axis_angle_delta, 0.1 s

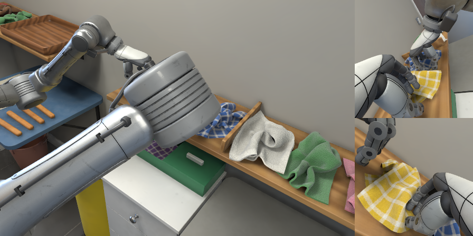R 737 -113 1099, 15 1 -99, 99 5 15, 11, tips 16 37 134, 26 64 136, 7 64 136, -11 43 71. L 702 26 1158, 12 -24 -96, -56 79 -26, 28, tips 15 -29 134, 25 -73 136, 7 -72 135, -11 -43 71. Base. Camera 162 -572 1637, 62 51 -60, 67 -74 7

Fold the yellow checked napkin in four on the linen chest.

right position: 0.0 0.1 -0.4; rotation: 0.51 -0.42 0.75 0.1; gripper: 1.3; thumb: 0.0 -0.1 0.1; index: 0.0 0.0 0.0; middle: 0.0 0.0 0.0; ring: 0.0 0.0 0.0
left position: 1.3 -0.5 -0.4; rotation: -0.66 -0.33 -0.68 6.6; gripper: 2.8; thumb: 0.0 0.0 0.0; middle: 0.0 0.0 0.0; ring: 0.0 0.0 -0.1
base: 0.0 0.0 0.0
